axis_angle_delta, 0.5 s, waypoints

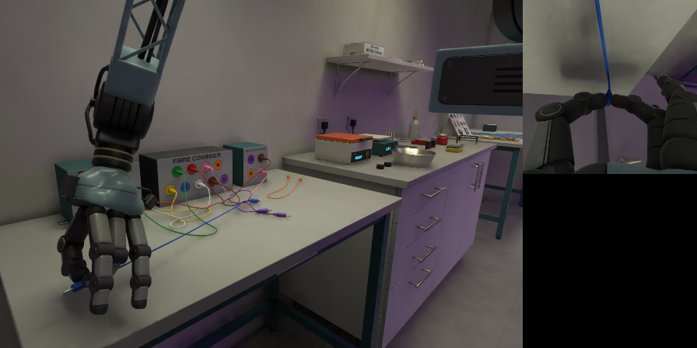R 536 550 56, -20 40 -90, -98 -16 14, 4, tips 0 -17 158, 30 89 179, 0 11 161, -30 88 179. Camera 68 702 330, 62 -74 -24, -76 -65 2

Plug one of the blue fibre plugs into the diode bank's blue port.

position: 0.1 0.2 0.0; rotation: 0.82 -0.58 0.01 0.1; gripper: 0.0; thumb: 0.0 1.0 -0.7; index: 0.0 0.4 -0.2; middle: 0.0 -1.6 -1.0; ring: 0.0 0.5 -0.2
